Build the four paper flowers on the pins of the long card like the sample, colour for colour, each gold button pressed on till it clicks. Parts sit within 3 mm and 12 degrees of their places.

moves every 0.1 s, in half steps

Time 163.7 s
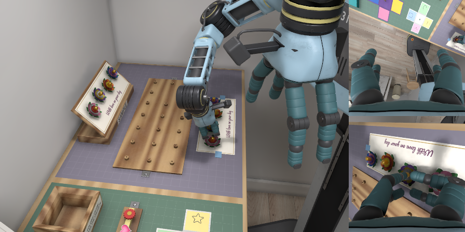C538 R525670456532581549514547413003t501493634i519513606m481513605r481488606e531600498 L534568334500600500479500598112t519566631i519434631m481434631r481566631e585534283

Rt500512496
Rt500513496
R504518509t500512496
R502506510t500513496
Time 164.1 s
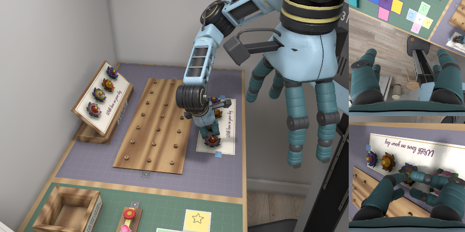C538 R525670457532581549514547413001t501495634i519513606m481513605r481488606e531600498 L534568334500600500479500598112t519566631i519434631m481434631r481566631e585534283

R500496511
R501486508t501513495
R505482513
R510482524t500510495
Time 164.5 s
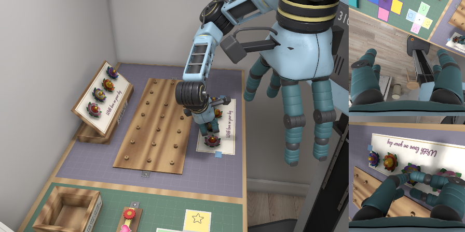C538 R525669458532582548514546412000t501507630i519513606m481513605r481488606e532598500 L533568335500600500479500598112t519566631i519434631m481434631r481566631e586534283

R517486549t500498500
R524492577t500493503
R526498587t500491504
R525502579
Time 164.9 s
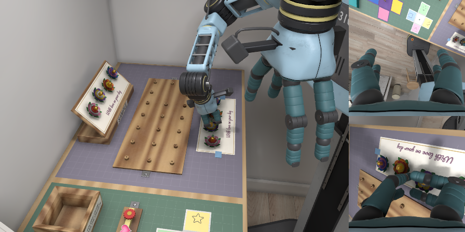C538 R527667466532582547514545412000t501505631i519513606m481513605r481488606e536593508 L534568334500600500479500598112t519566631i519434631m481434631r481566631e586534282

R517506556
R511510530
R505514513
R503516503
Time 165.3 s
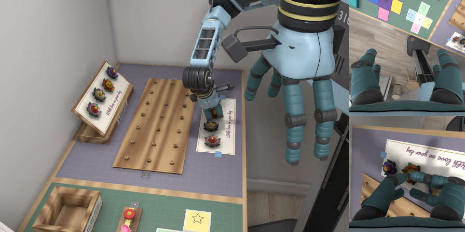C538 R530668475532582547514545412000t501501632i519513606m481513605r481487606e539590512 L534568335500600500479500598112t519566631i519434631m481434631r481566631e586534282

R502516499
R504516498
R504518500
R504522500t500501499
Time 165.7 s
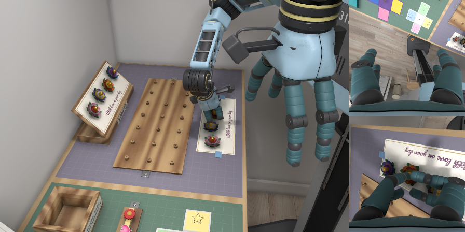C538 R530670475532582548514546412000t501498633i519513606m481513605r481487606e539591511 L534568334500600500479500598112t519566631i519434631m481434631r481566631e586534282

R504526500
R503526503t500504498
R504524505t500504499
Rt500508498
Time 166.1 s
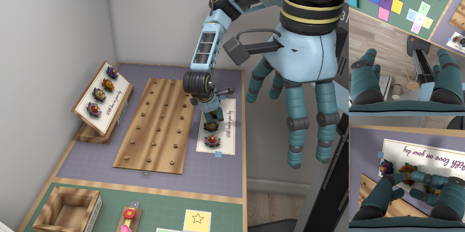C538 R530670474532581549514546413002t501495634i519513606m481513605r481487606e539591511 L534568334500600500479500598112t519566631i519434631m481434631r481566631e585534282

Rt500509497
Rt500510497
Rt500508497
Rt500509497
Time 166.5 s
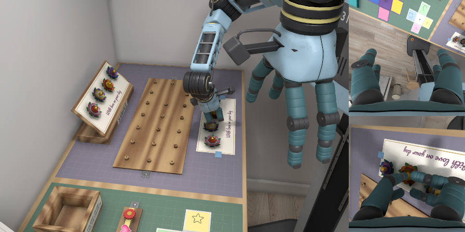C538 R530670474532581549514547413002t501495634i519513606m481513605r481487606e539592511 L534568334500600500479500598112t519566631i519434631m481434631r481566631e585534283

R503522507
R501512508
R500500511t500510496
R500490511t500511496
R499482509t500511496
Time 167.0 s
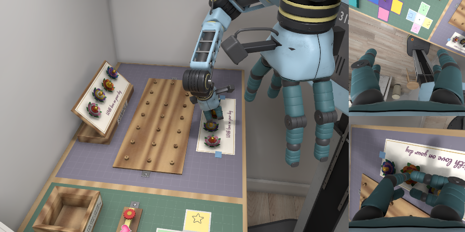C538 R530669476532582548514546412000t501501632i519513606m481513605r481487606e539591512 L534568335500600500479500598112t519566631i519434631m481434631r481566631e585534283

R501480517t500509496
R503482533t500505498
R505488563t500496502
R504494587t500493503
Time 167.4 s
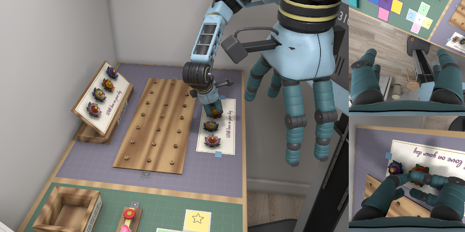C538 R530667482532582548514545412000t501506630i519513606m481513605r481487606e542587515 L534568334500600500479500598112t519566631i519434631m481434631r481566631e586534283

R503500588
R503504573t500496501
R502508545
R501512523
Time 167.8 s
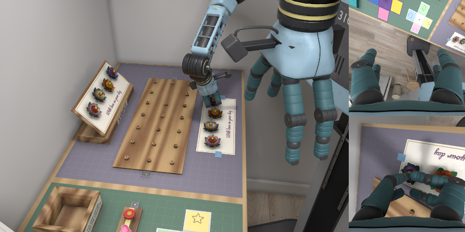C538 R530668493532582547514545412000t501500632i519513606m481513605r481487606e546580520 L534568335500600500479500598112t519566631i519434631m481434631r481566631e586534282

R500516506
R503516501
R504516498
R504516498t500501500
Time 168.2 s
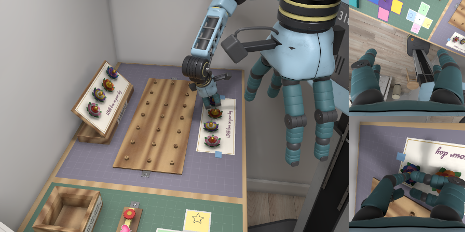C538 R530670493532582548514546412000t501499632i519513606m481513605r481487606e546581520 L534568335500600500479500598112t519566631i519434631m481434631r481566631e586534282

R506520498
R506524500t500502500
R505524502t500503499
R506524504t500505499
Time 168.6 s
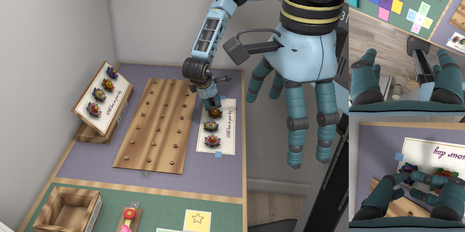C538 R530670492532581549514546413002t501495634i519513606m481513605r481487606e546582519 L534568334500600500479500598112t519566631i519434631m481434631r481566631e586534282

hold
R505524507
Rt500508497
Rt500509497
Rt500510497
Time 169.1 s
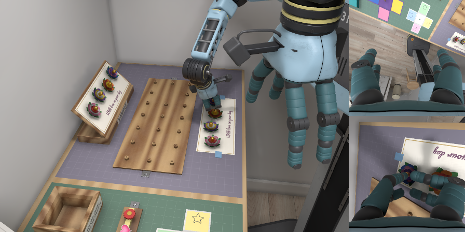C538 R530670492532581549514547413002t501495634i519513606m481513605r481487606e545582519 L534568334500600500479500598112t519566631i519434631m481434631r481566631e585534283

Rt500511496
R504518509t500512496
R502506510t501514495
R502496510
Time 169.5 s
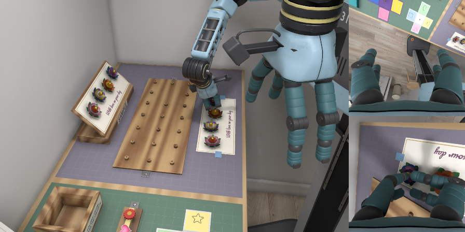C538 R530670493532581549514547413000t501498633i519513606m481513605r481487606e546582519 L534568334500600500479500598112t519566631i519434631m481434631r481566631e585534283

R500486506
R502482504493500503500t500511495
R502482499484500509500t500508496
R500486500476502515500t500499500
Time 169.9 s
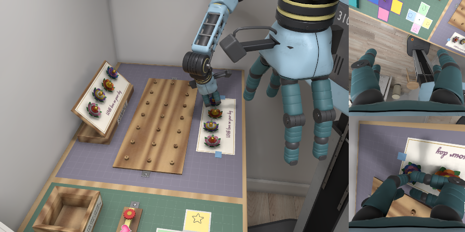C538 R530668494530585544513542410000t501509629i519513606m481513605r481487606e547578521 L533568335500600500479500598112t519566631i519434631m481434631r481566631e586534283

R496488502467502520500t500493503
R493490505463502525500t500492503
R492492508460500528500t500494502
R492492506460500528500t500497501
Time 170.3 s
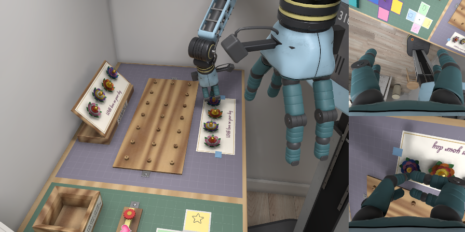C538 R528666494518595526508524403000t501501632i519513606m481513605r481487606e554567525 L534568335500600500479500598112t519566631i519434631m481434631r481566631e586534282

R492490506458500529500
R493490505462500527500
R493492505465500526500
R497496503474500520500
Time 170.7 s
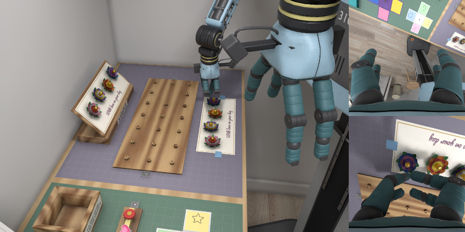C538 R527665494505600507506507400000t501500632i519513606m481513605r481487606e561555527 L534568335500600500479500598112t519566631i519434631m481434631r481566631e586534282

hold
hold
hold
hold
hold
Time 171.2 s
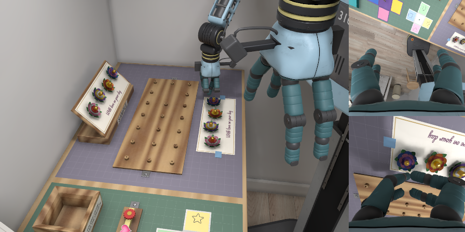C538 R526665494500600500506500400000t501500632i519513606m481513605r481487606e563552527 L534568335500600500479500598112t519566631i519434631m481434631r481566631e586534283

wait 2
Rt501497502i500501503m500502503r500498503
Rt504482505i500512515m500512515r500488515
Rt509460505i500531525m500532525r500468525
Rt513449500i500544522m500544522r500456522
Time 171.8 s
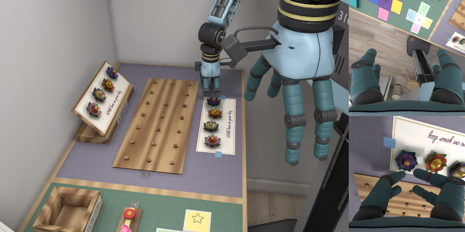C538 R526665494500600500506500400025t505483637i519524620m481523619r481477619e563552527 L534568335500600500479500598112t519566631i519434631m481434631r481566631e586534282

Rt513453495i500538513m500539513r500461513
Rt508472494i500524503r500476503
Rt505485495i500511500m500510500
Ri500508499m500507499r500493499
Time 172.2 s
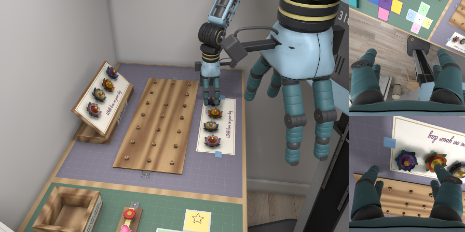C538 R526665494500600500506500400105t517438633i519560632m481561632r481440632e563552527 L534568335500600500479500598112t519566631i519434631m481434631r481566631e586534282

Ri500505499
Rt500511499i500490499m500490499r500510499
R502500499t500512500i500489500m500489500r500511500
R502502499498500501500t500511499i500490499m500490499r500510499
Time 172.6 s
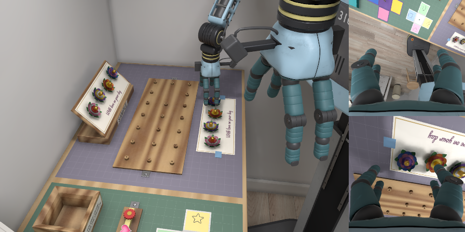C538 R526665494500600500506500400103t519441631i519560632m481560632r481440632e563552527 L534568335500600500479500598112t519566631i519434631m481434631r481566631e586534282

Rt500511500i500490499m500491499r500510499
R502504499t500512500i500490499m500490499r500511499
R502504499t500513500i500489500m500489500r500512500
R502504499t500512500i500488500m500488500r500512500
